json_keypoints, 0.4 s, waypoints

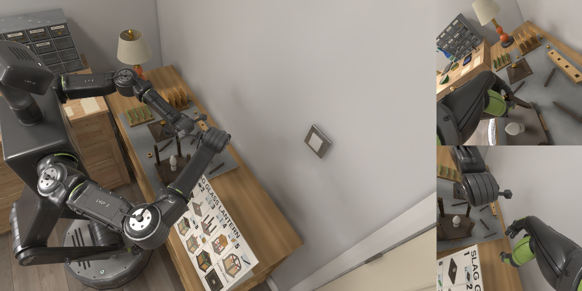R 523 -261 343, 0 1 -100, 65 76 1, 41, tips 15 19 124, 24 75 126, 6 75 125, -10 41 66, -22 39 59. L 484 -25 187, 7 3 -100, 10 -100 -2, 2, tips 15 -34 124, 18 -56 125, 6 -45 62, -10 -43 57, -20 -38 54. Base. Camera 192 -756 1130, 36 51 -78, 86 -50 8
{"right": {"points": [523.6, -262.7, 462.6, 503.5, -284.7, 342.5, 543.0, -238.3, 342.8], "thumb": [15.0, 18.7, 124.3], "index": [24.1, 74.7, 125.6], "middle": [6.2, 74.8, 125.1], "ring": [-9.8, 40.7, 65.5], "little": [-21.7, 39.2, 59.2]}, "left": {"points": [475.3, -28.9, 306.5, 485.1, -36.2, 186.6, 483.0, -14.4, 187.2], "thumb": [15.1, -33.9, 123.6], "index": [18.2, -56.4, 125.0], "middle": [6.3, -45.2, 62.3], "ring": [-10.2, -42.9, 56.5], "little": [-20.4, -38.3, 54.0]}, "base": [0.0, 0.0, 0.000]}

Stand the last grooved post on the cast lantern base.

{"right": {"points": [523.5, -262.7, 462.6, 503.2, -284.9, 342.5, 543.0, -238.2, 342.8], "thumb": [14.5, 18.9, 124.3], "index": [24.2, 75.4, 125.6], "ring": [-9.8, 40.7, 65.6], "little": [-21.1, 39.3, 58.4]}, "left": {"points": [475.3, -28.9, 302.5, 485.0, -35.2, 182.6, 483.1, -15.3, 183.1], "thumb": [19.3, -58.8, 113.6], "index": [20.1, -32.9, 113.6], "ring": [-10.8, -42.5, 55.6], "little": [-19.6, -38.3, 54.4]}}
